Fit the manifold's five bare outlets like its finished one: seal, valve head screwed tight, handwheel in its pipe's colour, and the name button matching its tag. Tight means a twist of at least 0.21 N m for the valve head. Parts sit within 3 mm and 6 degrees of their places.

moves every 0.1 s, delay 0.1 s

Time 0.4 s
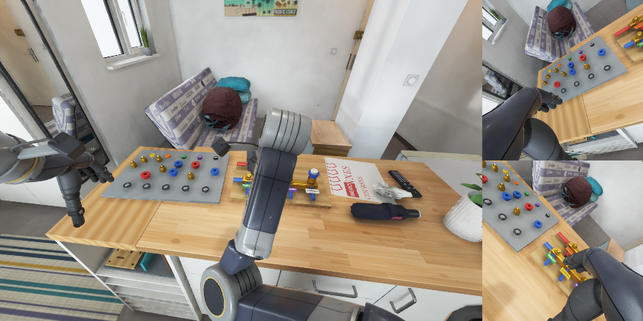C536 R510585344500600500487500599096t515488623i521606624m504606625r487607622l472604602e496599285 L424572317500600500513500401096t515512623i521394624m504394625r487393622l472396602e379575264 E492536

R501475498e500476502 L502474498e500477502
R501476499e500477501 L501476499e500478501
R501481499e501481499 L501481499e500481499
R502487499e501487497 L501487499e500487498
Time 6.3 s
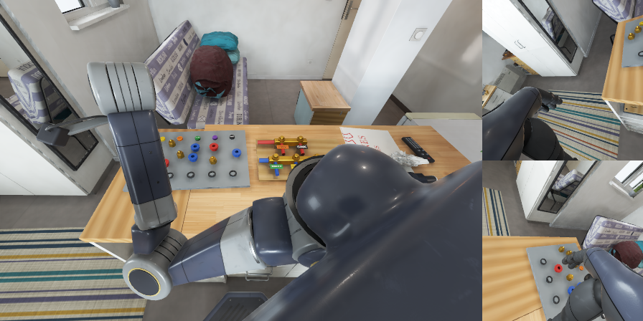C548 R438582328500600500430500571096t515488623i523605625m506606625r490540569l479538562e463595273 L386568255500600500570500429096t515512623i521394624m504394625r487393622l472396602e383571186 E455548

R493498509t500511501i500486501m500488500e495489494 L500510498e504505489
R487508515500501500500t500514501i500489500m500488500e496490489 L499520497e508507477
R482523521t500512500i500489500m500488500e501500492 L497530495e512509469
R479533524500501500500t500512500i500489500m500488500e505511500 L495538494e517511463
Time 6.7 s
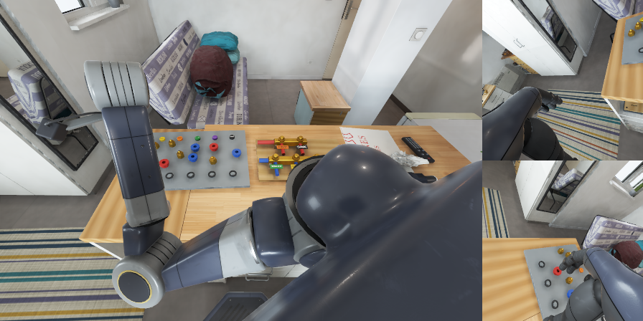C548 R432586335501600500430501572071t515504625i524588626m506591625r490540566l478539560e462592270 L385577254500600500570500429096t515512623i521394624m504394625r487393622l472396602e386575177 E455548

R478538526500502501500t500512500i500489500m500488500e508515506 L494543493e520520467
R479540528501503501500t500511500i500495500m500489500e508516508 L494547492e524533475
R479540528t500503500i500495500m500495500e509517512 L494549492e527540480
R478541526501502501500t500502500m500496500e509516516 L493548491
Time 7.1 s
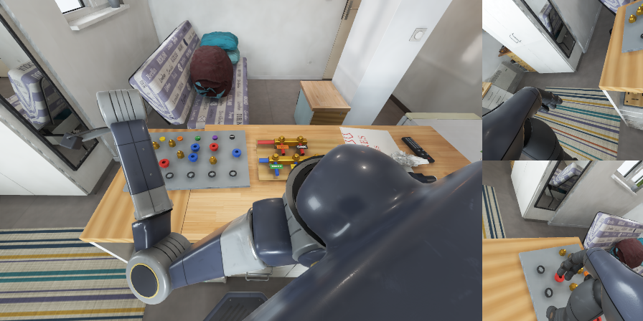C548 R422603347501600500432501573046t515516625i524578626m506577625r490540566l478539560e465598274 L381598250501600500570500429096t515512623i521394624m504394625r487393622l472396602e396587165 E455548

R478541526500502501500i500498500e507511515 L492546490e533541489
R478540527500502501500t500511498i499494499m500494498r500500498l501501498 L492541490
R478540527501503501500t500501500i500499500m500499500r501500500l501500500 L493535491
R480540526t499500500i500501500r500500501 L493525492
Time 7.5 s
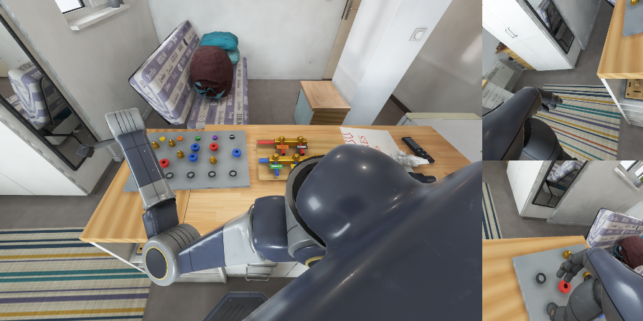C548 R411621358501600499435501576036t515522624i523573625m506573624r490540565l479539559e467601281 L377617246501600500570500429096t515512623i521394624m504394625r487393622l472396602e410602160 E455548

R481539524501502501500t500497501r500500501l500500501 L493516492
R484534520t500499500 L494507492
R487529516 L496501494
R492523511500501501500 L497499496
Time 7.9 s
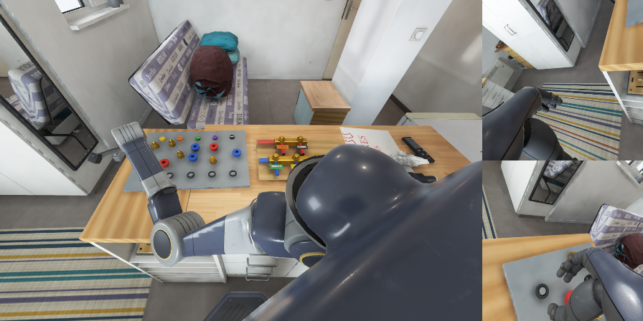C548 R403637367500600500436501577042t515518624i524575625m506575625r490540566l479539560e468601289 L374621243500600500570500429096t515512623i521394624m504394625r487393622l472396602e415605158 E455548

R496518507 L499499497
R499510504
L501499499
hold
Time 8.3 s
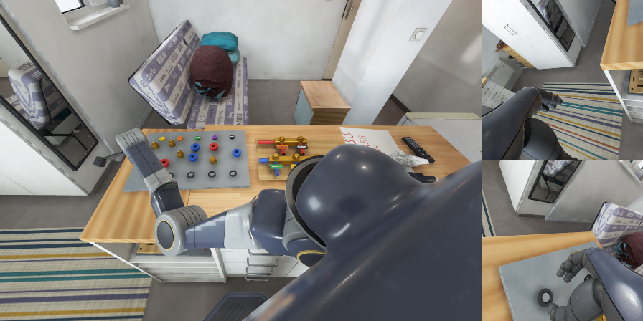C548 R401642369500600499436500577042t515518624i524575625m506575625r490540566l479539560e469601291 L373621242500600500570500429096t515512623i521394624m504394625r487393622l472396602e415605157 E455548

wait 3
L502499500
R503499500 L503498500
hold
hold
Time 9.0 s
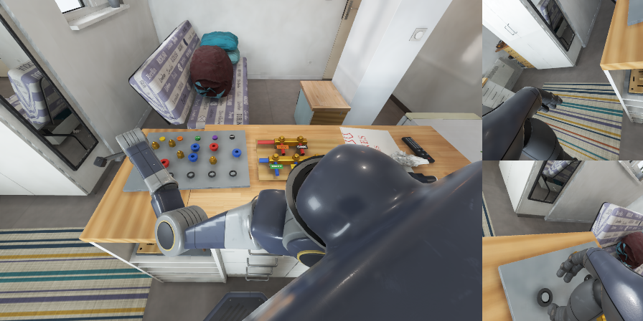C548 R402642369500600500436500577042t515518624i524575625m506575625r490540566l479539560e469601291 L373621242500600500570500429096t515512623i521394624m504394625r487393622l472396602e415605158 E455548

hold
R502508499
R503517499
R503519499
R502516499
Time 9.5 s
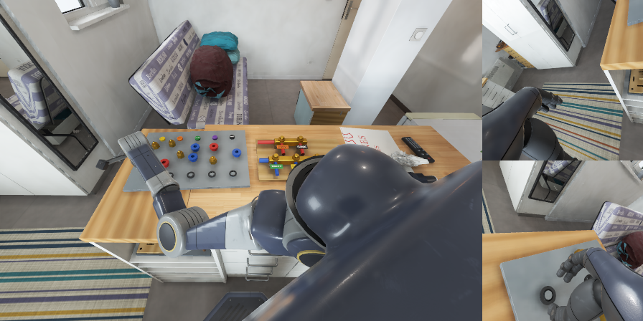C548 R402646369500600500436500577042t515518624i524575625m506575625r490540566l479539560e470604291 L373621242500600500570500429096t515512623i521394624m504394625r487393622l472396602e415605158 E455548

R501512499e500500499
R502508499
hold
R502501500
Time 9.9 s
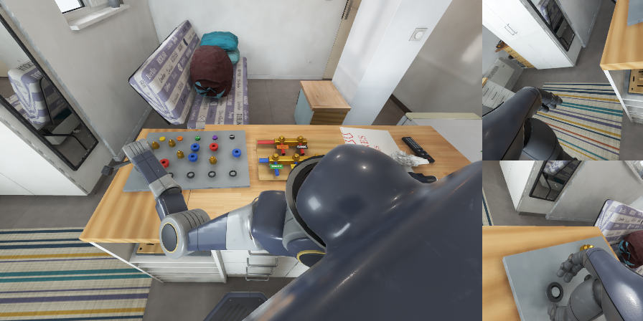C548 R402652369500600500436500577042t515518624i524575625m506575625r490540566l479539560e470604290 L373621242500600500570500429096t515512623i521394624m504394625r487393622l472396602e415605158 E455548

hold
hold
hold
R501501500
R501504500
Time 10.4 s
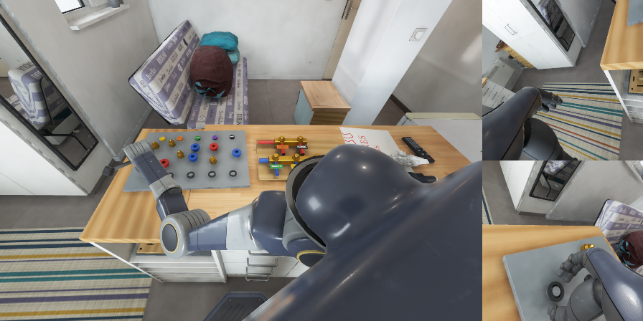C548 R402652369500600500436500577042t515518624i524575625m506575625r490540566l479539560e471604290 L373621242500600500570500429096t515512623i521394624m504394625r487393622l472396602e415605158 E455548

R502505500
R502505500
R501505500
R502505500
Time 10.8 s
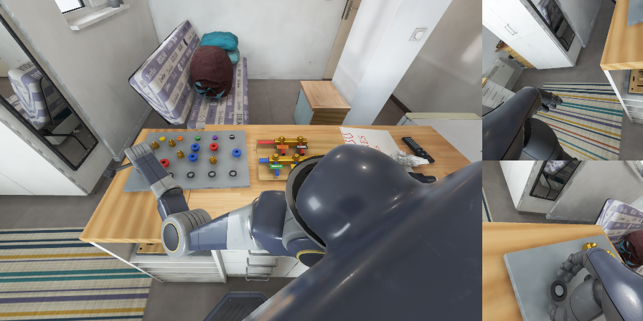C548 R402655369500600500436500577042t515518624i524575625m506575625r490540566l479539560e471605291 L373621242500600500570500429096t515512623i521394624m504394625r487393622l472396602e415605158 E455548

R502505499
R502505499
R502499500
Rm501501500
